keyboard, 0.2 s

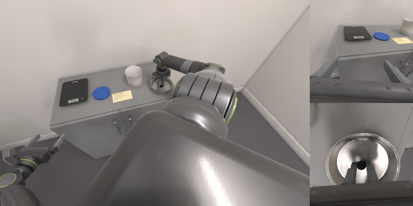R 42 648 622, 0 100 0, 85 0 52, 22. L -491 587 228, -2 34 94, 100 0 2, 110. Camera 1474, 0 81 59, 100 0 0

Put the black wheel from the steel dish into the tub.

R> r6 x4
